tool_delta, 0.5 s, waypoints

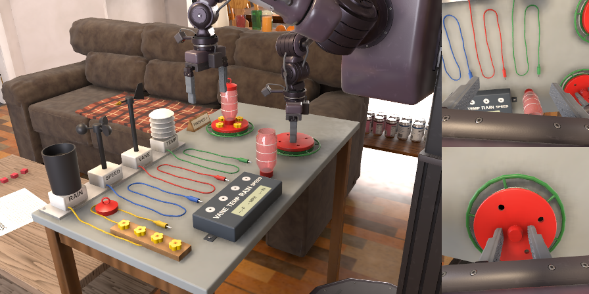R 208 533 1239, 0 100 0, 17 0 98, 38. L -49 345 1119, 0 100 0, 68 0 73, 110. Base. Camera 577, -2 41 91, 100 4 0

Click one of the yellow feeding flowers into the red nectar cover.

R476537456 L479438525500500515460 B500500500
